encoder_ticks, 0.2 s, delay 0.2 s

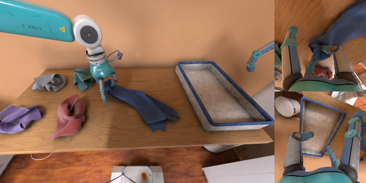R joints 34 73 -40 121 75 -86 -13, 372 -347 195, 5 4 -100, 44 90 6, 47, tips 0 -30 123, 92 0 112, 0 30 123, -96 0 109. L joints 62 31 -82 80 -107 68 -27, 457 124 52, 0 -6 -100, -1 -100 6, 2, tips 0 10 122, 75 0 122, 0 -6 123, -75 0 122. Torso joints 632. Base. Head 0 48. Camera 155 0 355, 67 0 -74, 0 -100 0
2432,2876,1591,3426,2906,1065,1895,47,0,-30,123,92,0,112,0,30,123,-96,0,109,2757,2402,1111,2962,825,2816,1742,2,0,10,122,75,0,122,0,-6,123,-75,0,122,632,0,0,2048,2048,2594

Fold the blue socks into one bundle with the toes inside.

2452,2862,1578,3413,2904,1028,1936,47,0,-30,123,96,0,108,0,30,123,-96,0,109,2744,2410,1093,2943,808,2810,1736,0,0,-21,95,76,0,122,0,35,74,-76,0,122,632,0,0,2048,2049,2594
